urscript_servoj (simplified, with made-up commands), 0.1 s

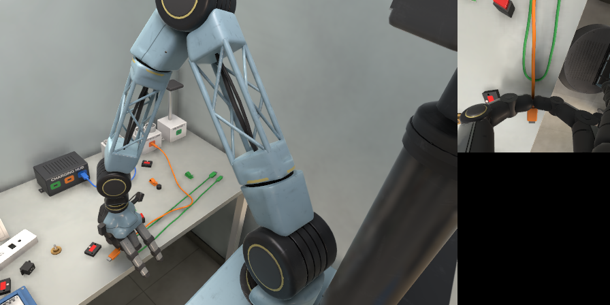R joints 14 37 25 133 -50 19 -133, 512 64 49, 0 0 -100, -99 -13 0, 0, tips 0 -13 158, 30 117 163, 0 9 160, -30 117 164. Torso joints 537. Base. Camera -37 425 879, 43 -69 -58, -79 -60 12
servoj([0.2386, 0.6425, 0.4279, 2.3286, -0.8656, 0.3305, -2.3262])
rq_move(255)
set_thumb([0.000, -0.013, 0.158])
set_index([0.030, 0.117, 0.163])
set_middle([0.000, 0.009, 0.160])
set_ring([-0.030, 0.117, 0.164])
set_torso([0.537])
set_base([0.000, 0.000, 0.0000])

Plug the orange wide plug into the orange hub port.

servoj([0.2485, 0.6135, 0.4295, 2.3397, -0.8571, 0.3234, -2.3139])
set_thumb([0.000, -0.010, 0.156])
set_index([0.030, 0.116, 0.164])
set_middle([0.000, 0.003, 0.157])
set_ring([-0.030, 0.120, 0.161])
